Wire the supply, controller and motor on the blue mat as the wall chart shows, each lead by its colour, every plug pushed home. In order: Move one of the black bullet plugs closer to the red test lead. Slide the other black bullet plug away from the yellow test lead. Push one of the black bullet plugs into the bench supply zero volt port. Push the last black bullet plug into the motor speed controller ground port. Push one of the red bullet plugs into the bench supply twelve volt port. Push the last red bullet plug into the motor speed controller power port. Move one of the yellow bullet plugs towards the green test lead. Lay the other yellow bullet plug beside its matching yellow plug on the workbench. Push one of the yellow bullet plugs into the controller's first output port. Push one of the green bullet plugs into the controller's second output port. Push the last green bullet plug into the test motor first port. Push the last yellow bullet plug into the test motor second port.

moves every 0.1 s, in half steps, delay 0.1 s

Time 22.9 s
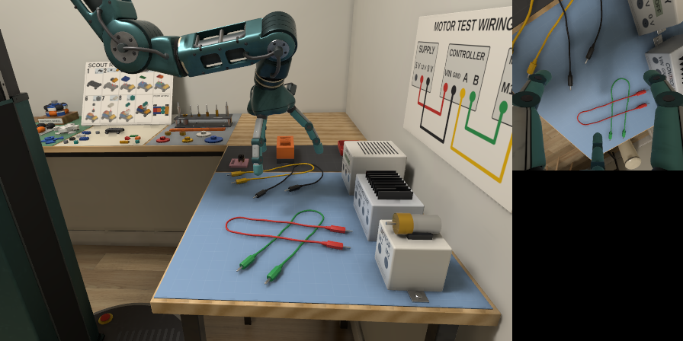C523 R509561413515599496543490410148t500416653i573542653m427542653e442504409

hold
R502502504500506500500t500506500i495497500m505497500
R503508508500514500500t500512500i490494500m510494500
R505512515502522501500t500511500i490494500m510494500
R507516519502528501500t500509500i491495500m509495500
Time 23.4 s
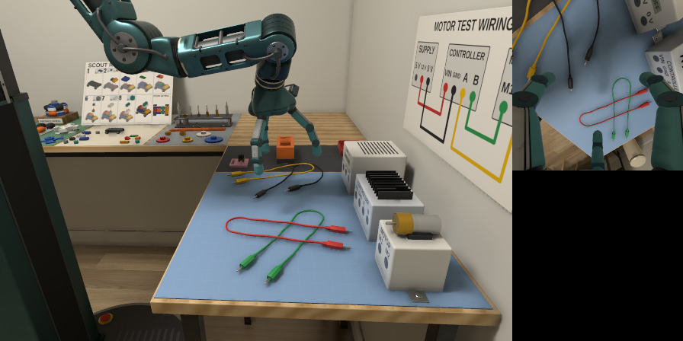C523 R510562414515599495537490407134t500425653i565538653m435538653e442505409

R510516519503532500500t500506500i491495500m509495500
R510518519503536500500t500505500i491495500m509495500
R509518521503536503500t500505500i491495500m509495500
R506518521503534503500t500507500i491495500m509495500
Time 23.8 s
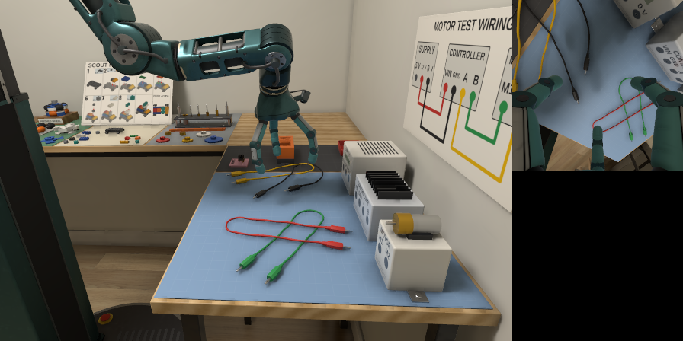C523 R512567419511599494509492401110t500434653i554531653m446531653e441505411

R507516519504534501500t500508500i491495500m509495500
R506516521506534502500t500508500i490494500m510494500
R507516522505534504500t500508500i490494500m510494500
R507516519505534504500t500508500i490494500m510494500
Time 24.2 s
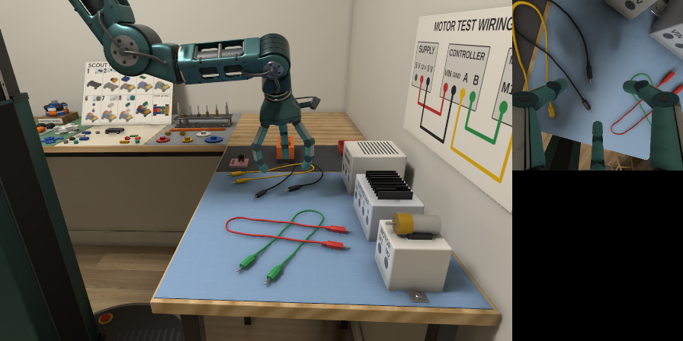C523 R513570423508600494486495401089t500442653i544525653m456525653e440506412

R507516519506534505500t500508500i490494500m510494500
R507516519506532505500t500508500i489494500m511494500
R507512517506530502500t500511500i489494500m511494500
R504512514506526502500t500512500i489493500m511493500
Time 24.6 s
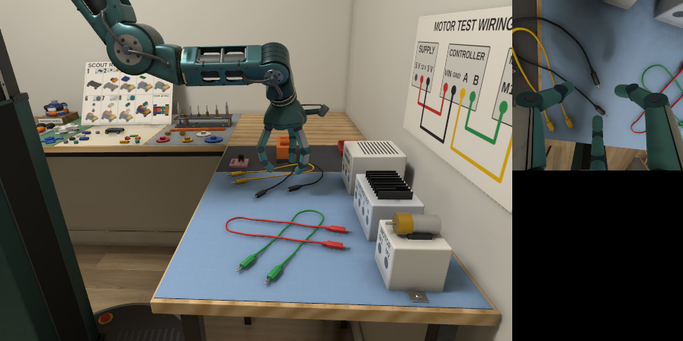C523 R514574428502600497459499409060t500454653i530517653m470517653e441506414

R502510513505520504500t500513500i489493500m511493500
R503506508503514503500t500513499i494497499m506497499
R502504504502508501500t500513499i495497499m505497499
Rt500507499i498499499m502499499
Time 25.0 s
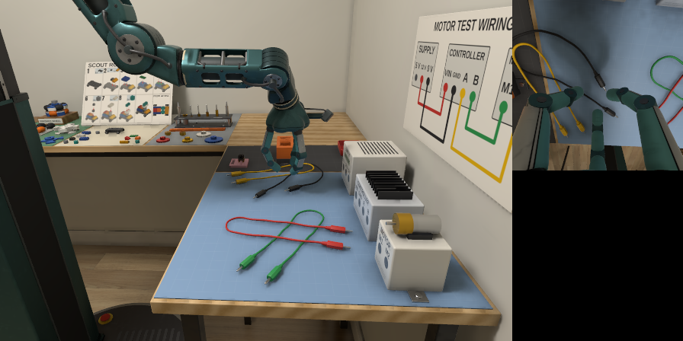C523 R515575430500600500449500414037t500468653i521512653m479512653e441505415

Rt500508497i486492494m514492494
R500500500t500501500i499499500m501499500
Rt500503501
Rt500501502
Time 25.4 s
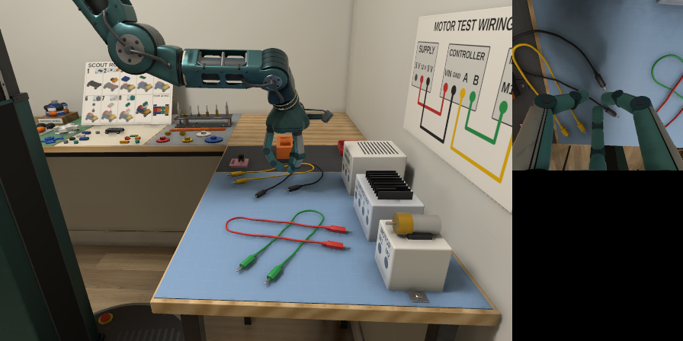C523 R515576430500600500449500414022t500476651i514508650m486508650e441506415

Ri501501501m499501501
Rt500512495i485491492m515491492
Rt500501500i501501500m499501500
hold
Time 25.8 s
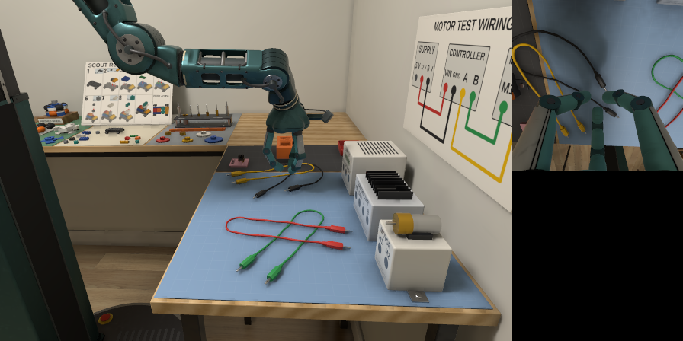C523 R515576430500600500449500414010t500483650i510506648m490506648e441505415

hold
R507514501500502500500t500498501
R518536500501504498500
R520548499
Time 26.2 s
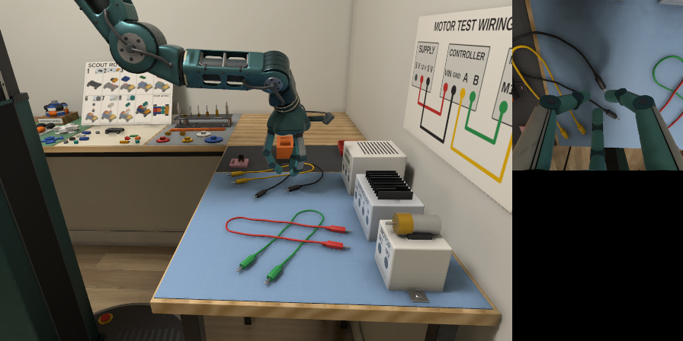C523 R517579430500600500448500415027t500478653i519511652m481511652e444504415

R514548499
R507538498500500500500
R501524498
R498512499
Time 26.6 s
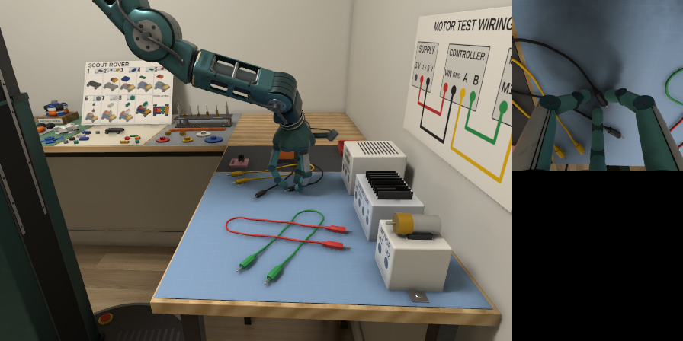C523 R519588430500600500448500415027t500478653i519511652m481511652e451499415

hold
hold
hold
Rt500505500i497498501m503498501
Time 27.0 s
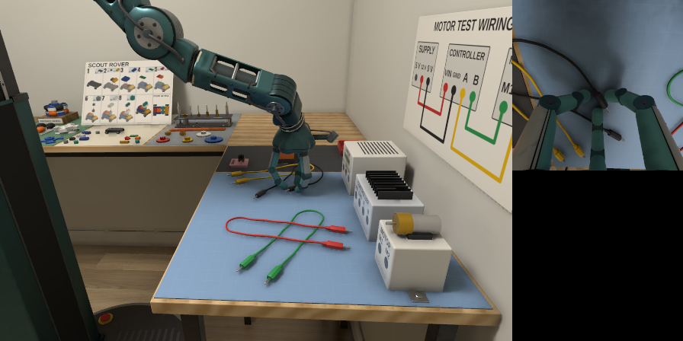C523 R519588430501600501448501415027t500478652i519511652m481511652e451499415

hold
Rt500505500i496498500m504498500
Rt500505500i495497500m505497500
Rt500505500i495497500m505497500
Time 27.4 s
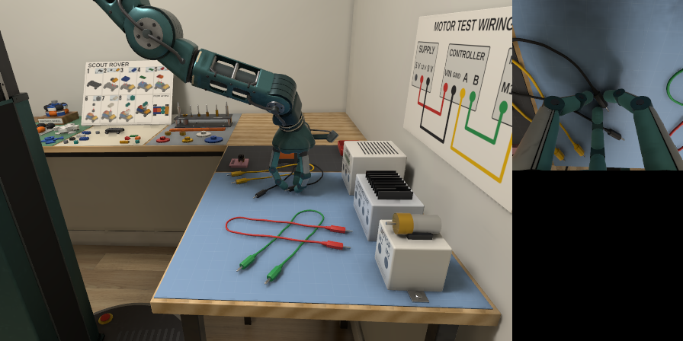C523 R518587430500600500448501415020t500484653i516509653m483510653e451499415

Rt500503500i499499500m505497500
Rt500499499m506497499
Rt500503499i495497498m505497498
Rt500507497i491495496m508495496
